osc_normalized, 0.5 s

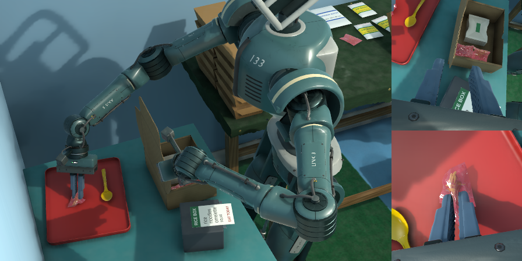R 629 -63 21, 16 39 -91, 94 -35 2, 7. L 366 150 251, 9 -71 -69, -99 -13 1, 33. Base. Camera 544 1316 1349, -15 -75 -64, -97 23 -4

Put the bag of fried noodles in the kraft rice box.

[-0.100, -0.152, 0.212, -0.006, 0.007, 0.001, 0.85, 0.000, 0.000, 0.000, 0.000, 0.000, 0.000, 0.40, 0.000, 0.000, 0.000]
